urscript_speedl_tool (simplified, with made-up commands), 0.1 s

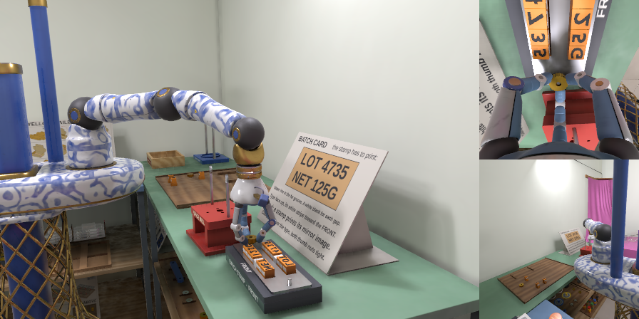R 14 365 928, -1 100 0, -98 -1 20, 22, tips 0 -20 145, 15 11 145, -15 11 144. Base. Camera 422, -1 18 98, 100 3 0

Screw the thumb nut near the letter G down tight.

speedl(in_tool([0.000, 0.000, 0.000, 0.00, 0.00, 0.00]), a=5)
rq_move(217)
set_thumb([0.000, -0.031, 0.011])
set_index([0.041, 0.027, 0.017])
set_middle([-0.043, 0.027, 0.017])
set_base([0.000, 0.000, 0.00])
